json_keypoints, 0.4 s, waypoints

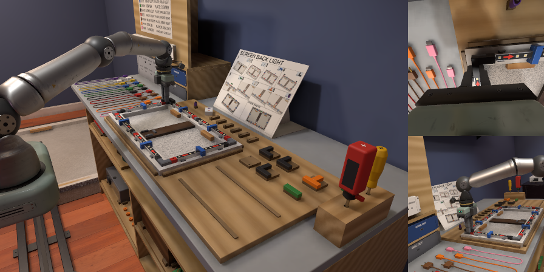R 667 362 64, -1 0 -100, 1 -100 0, 15. Camera 133 -839 502, 47 76 -44, 85 -53 0
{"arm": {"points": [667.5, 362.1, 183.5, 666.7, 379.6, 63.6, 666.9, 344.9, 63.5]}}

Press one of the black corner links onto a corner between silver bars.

{"arm": {"points": [668.3, 361.7, 183.4, 667.8, 387.0, 63.4, 667.6, 336.6, 63.4]}}
